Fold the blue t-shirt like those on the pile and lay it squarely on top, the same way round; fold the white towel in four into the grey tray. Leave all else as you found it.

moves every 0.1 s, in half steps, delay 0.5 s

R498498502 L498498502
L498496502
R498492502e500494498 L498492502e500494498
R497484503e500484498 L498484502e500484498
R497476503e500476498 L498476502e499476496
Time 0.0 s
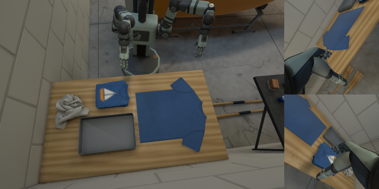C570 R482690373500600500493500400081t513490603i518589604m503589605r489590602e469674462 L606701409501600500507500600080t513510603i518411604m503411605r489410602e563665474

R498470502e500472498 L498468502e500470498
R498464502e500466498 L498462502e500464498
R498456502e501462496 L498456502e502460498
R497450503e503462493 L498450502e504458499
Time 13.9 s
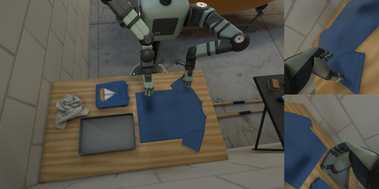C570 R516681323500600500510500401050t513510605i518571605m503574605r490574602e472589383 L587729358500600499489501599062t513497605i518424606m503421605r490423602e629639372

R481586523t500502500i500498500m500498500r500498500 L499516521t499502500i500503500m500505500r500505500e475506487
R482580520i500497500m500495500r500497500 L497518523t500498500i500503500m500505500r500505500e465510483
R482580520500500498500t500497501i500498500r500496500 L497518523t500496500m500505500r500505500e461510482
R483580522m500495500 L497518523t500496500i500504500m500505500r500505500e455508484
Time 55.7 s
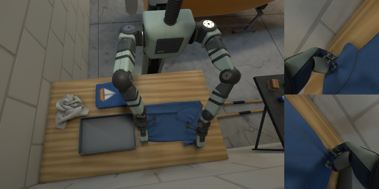C570 R513744260501600494510494401018t513527603i517557605m504558605r490558602e484637315 L598743252501600495489505599000t514462602i524453605m504452604r489456602e614650328

Rt501509497i500493498m500496499r500498500
hold
Rt500506498i500496499m500497499r500498500
R498508502i500496499
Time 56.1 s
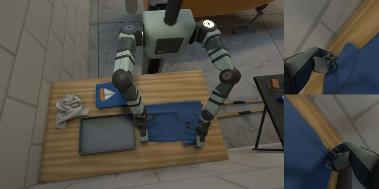C570 R513743261501600494510494401018t513527603i517557605m504558605r490556602e484637315 L598743252501600495489505599000t514462602i524453605m504452604r489456602e614650328

Rt500505499r500498500
Rm500498500
Rt500504499
Rt500505498i500496499m500497500r500499500
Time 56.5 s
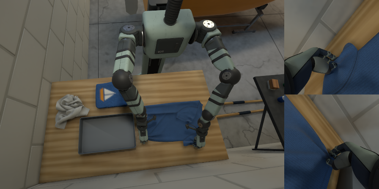C570 R512744261501600495510494401004t514535601i517551603m504553604r490552602e484637315 L598743252501600495489505599000t514462602i524453605m504452604r489456602e614650328

Rt500506498i500495499r500499500
hold
Rt500507498r500499500
Ri500494499m500497500
Rr500499500
Rt501508497m500496499r500498500
R499508504i499493498
Rm500496499r500498500
Rt500509497
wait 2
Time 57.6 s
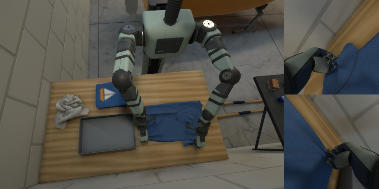C570 R512744261501600494510494401002t514536602i518549605m503551604r490548602e484637315 L598743252501600495489505599000t514462602i524453605m504452604r489456602e614650328

Rt501510496i500492497r500499500
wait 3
R499504504498500500500 L498496509500502500500t502481491i493512495m500506498
R497500507496500501500 L496484511498502500500t501484492i493511495m499505498
R497496507496500501500m500496498 L498472511494500501500t501485493i494511495m499505498
R497492507496500499500 L499464513494500499500t502487494i496512495r500501500
R498490509494500499500 L498462519494500499500t503488495i497511496
R498490511494500499500 L497466521494500499500m501505499
R498490511494500499500 L497470523494500499500t504489496
